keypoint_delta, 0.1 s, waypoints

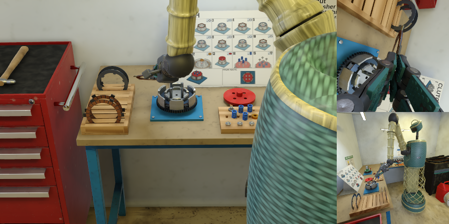R -52 708 1376, -30 56 78, 3 -81 59, 3. Base. Camera 895, -1 53 85, 100 3 0

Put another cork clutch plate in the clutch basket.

R504534492534463535534466524 B500500500
